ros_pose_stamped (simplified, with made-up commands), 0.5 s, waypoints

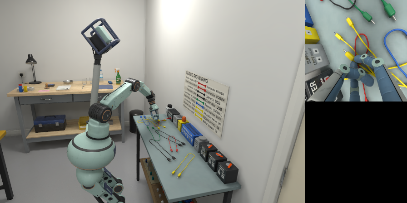R 491 355 45, 22 -45 -87, -43 75 -50, 14, tips 0 28 102, 9 -1 142, -8 -2 142. Base. Camera 4 -1278 795, 24 92 -32, 97 -25 3
pose: {position: {x: 0.4910, y: 0.3546, z: 0.0445}, orientation: {x: -0.244, y: 0.935, z: -0.252, w: 0.052}}
gripper: {position: 0.0142}
thumb: {thumb_x: 0.0000, thumb_y: 0.0283, thumb_z: 0.1021}
index: {index_x: 0.0086, index_y: -0.0014, index_z: 0.1425}
middle: {middle_x: -0.0081, middle_y: -0.0020, middle_z: 0.1420}
base: {forward: 0.0000, left: 0.0000, turn_left: 0.000}

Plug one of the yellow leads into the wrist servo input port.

pose: {position: {x: 0.4773, y: 0.3360, z: 0.0311}, orientation: {x: -0.161, y: 0.952, z: -0.257, w: 0.028}}
gripper: {position: 0.0129}
thumb: {thumb_x: 0.0000, thumb_y: 0.0283, thumb_z: 0.1014}
index: {index_x: -0.0066, index_y: -0.0027, index_z: 0.1338}
middle: {middle_x: 0.0076, middle_y: -0.0031, middle_z: 0.1326}
base: {forward: 0.0002, left: 0.0000, turn_left: 0.000}
